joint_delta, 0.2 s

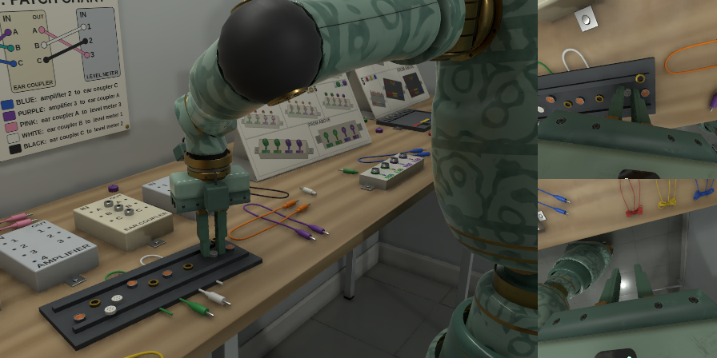R joints 125 100 -104 134 138 -124 63, 308 -414 193, 1 1 -100, 26 -97 -1, 25. L joints 102 106 -120 125 96 -81 31, 271 474 23, -1 1 -100, -26 -97 0, 13. Torso joints 286. Base. Camera -366 832 405, 76 -55 -35, -59 -81 0

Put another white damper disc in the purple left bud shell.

R500501501500501499500500 L506517538519539450514498 B500500500
